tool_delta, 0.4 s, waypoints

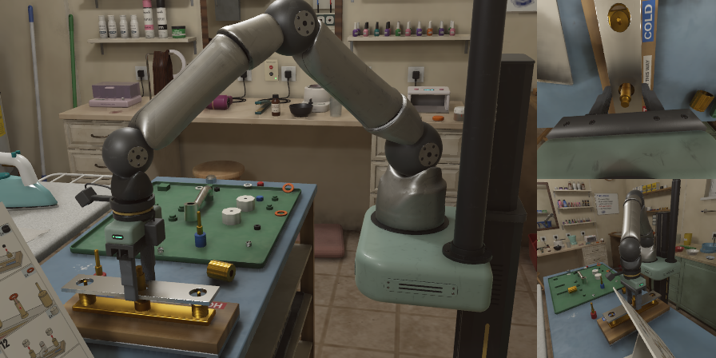R -224 454 829, -1 100 -3, 23 3 97, 53. Base. Camera 538, -1 32 95, 100 3 0

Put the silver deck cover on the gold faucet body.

R500500515500500500490 B500500500
